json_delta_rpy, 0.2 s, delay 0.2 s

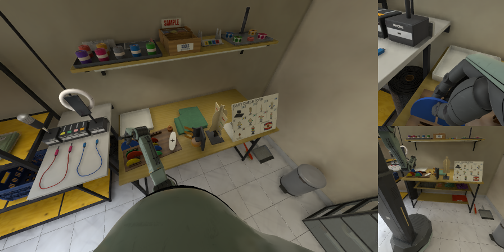R 673 329 927, -10 47 -88, 97 23 2, 0, tips 19 48 148, 30 65 150, 6 65 149, -13 51 68. Base. Head -10 49. Camera 107 -13 1679, 64 -11 -76, -17 -99 0

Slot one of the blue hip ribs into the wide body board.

{"arm": {"position": {"x": 0.0, "y": -2.4, "z": 23.7}, "rotation": {"roll": 1.4, "pitch": 0.3, "yaw": -2.3}}}
